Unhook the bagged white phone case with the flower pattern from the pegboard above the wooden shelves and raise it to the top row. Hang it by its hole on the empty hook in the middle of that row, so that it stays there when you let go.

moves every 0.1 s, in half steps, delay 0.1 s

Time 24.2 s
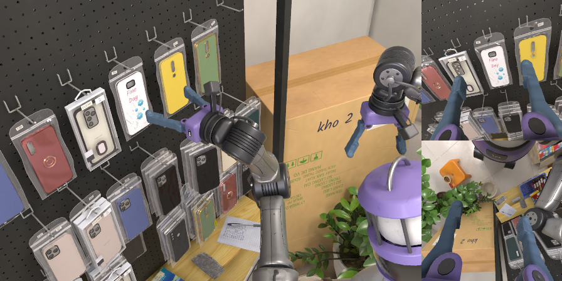C541 R581673429500600500400500499100e645649393 L466640445427500568568501573100e525709444

hold
hold
hold
hold
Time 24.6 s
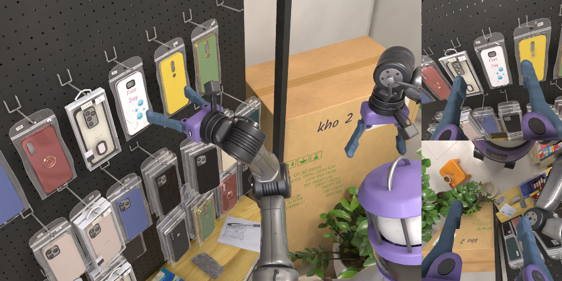C541 R581673429500600500400500499100e646649393 L466641445427501568568501573100e526709444

hold
hold
hold
hold
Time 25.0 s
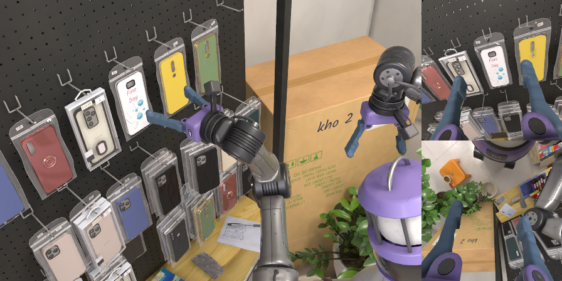C541 R581673429500600500400500499100e646649393 L466641445427501568568501573100e526709444

hold
hold
hold
hold
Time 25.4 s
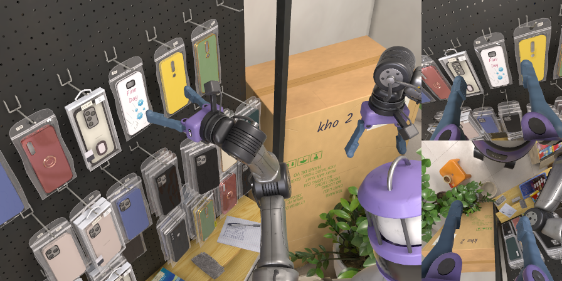C541 R581673429500600500400500499100e646649393 L466641445427501568568501573100e526709444

done
